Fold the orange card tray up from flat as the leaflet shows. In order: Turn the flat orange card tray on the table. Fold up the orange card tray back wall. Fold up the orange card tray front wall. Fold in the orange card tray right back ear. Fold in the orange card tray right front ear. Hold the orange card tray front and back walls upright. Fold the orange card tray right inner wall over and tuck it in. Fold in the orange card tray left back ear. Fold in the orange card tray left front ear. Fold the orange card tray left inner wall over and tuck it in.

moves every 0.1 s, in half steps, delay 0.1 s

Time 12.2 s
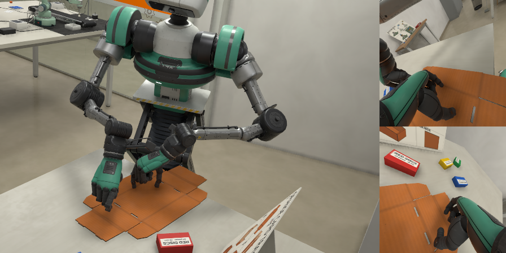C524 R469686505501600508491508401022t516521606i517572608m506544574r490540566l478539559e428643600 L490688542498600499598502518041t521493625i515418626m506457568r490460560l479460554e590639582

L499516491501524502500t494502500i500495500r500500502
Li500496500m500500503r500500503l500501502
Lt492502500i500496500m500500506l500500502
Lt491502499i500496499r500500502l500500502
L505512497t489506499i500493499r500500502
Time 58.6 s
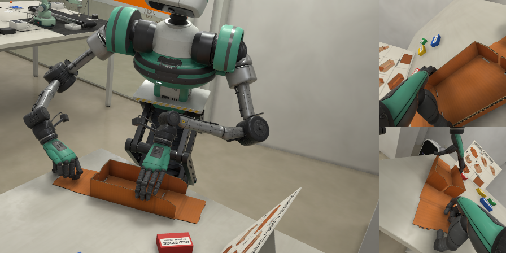C524 R426694545508600495587491451026t516517608i517572608m506544574r490540566l478540559e393641638 L493682531500600501524499597096t515537606i521370607m504369608r487369605l469375584e578649586

R514474495496500491500t503509497 Li501502502
R512482496t504510496
R512494496t504511496 Lt505490507
Rt504511496
hold
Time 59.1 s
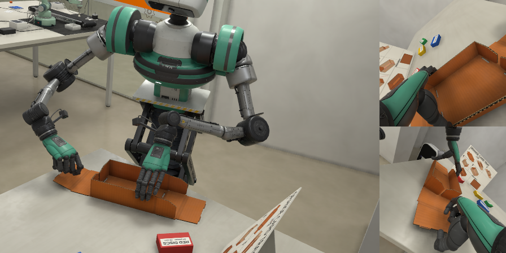C524 R426690545511599493587487452025t515518607i517572608m506544574r490540566l478540559e393641639 L493682531500600501524499597096t514537606i521370607m504369608r487369605l469375584e578649586

Rt504510497
R517496496498500494500
R521484495495500489500t505509497 Li501501501
R525478494491500484500
R527478493492500481500t505509498 Lt506490508
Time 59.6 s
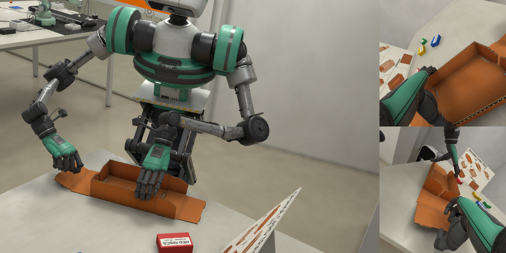C524 R427689545514599492586484452024t515519606i517572608m506544574r490540566l478540559e393641640 L493682531500600501524499597096t514537606i521370607m504369608r487369605l469375584e578649586

R531482493491500480500
R534486493491500480500 Li501502501
R525488494491500480500t503503501i499503500 L503530498
R505484497491500480500t502499503 L502528496t505490506
R484486501489502478500t500495504i499504500 L500526497
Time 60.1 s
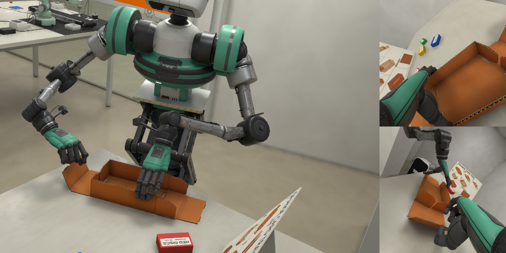C524 R433680543531594482582465455017t518526604i517573608m506544574r490540566l478540559e394643642 L494682530500600501524499597096t516536607i522370607m504369608r487369605l469375584e578649586

R471496508488502476500t498492503i499504500 L502522499t503490506i499501500
R466512514488500476500t498493501i500503500 L502520499
R468524517488500479500t497490504i499505505 L500518497
R480530517488500479500t498496500i500501501 L502516499t502489507
R496538515491500480500t498493507i499506508 L502514499i499500500
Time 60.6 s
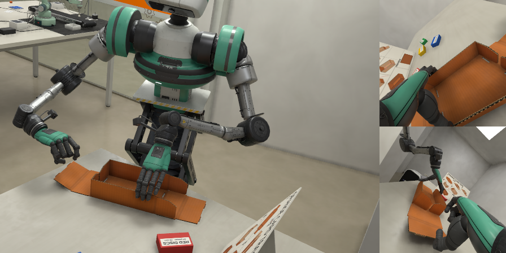C524 R427680546549583472572444460030t517517608i516579609m506544574r490540566l478540559e398647647 L494681530500600501524499597096t516537606i522371607m504369608r487369605l469375584e578649586

R505534511492500486500 Lt502490507
R505518504 Li499500501
Ri500501502
Rt500499502
Rt500499501 Lt502491506
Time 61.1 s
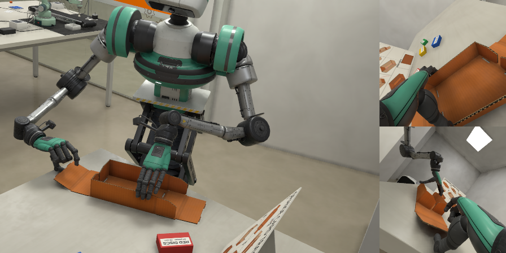C524 R427686549557575467566434464040t515510615i515585617m506544574r490540566l478540559e402650648 L494681531499600500524500597096t516536607i521370607m504369608r487369605l470375584e578649587

R509500496502500499500t500498502i500501501
R533498494500500497500
R549496493i500500501e508504504 Lt502492506
R550494492501498502500
R542490490503500505500 Li500502500
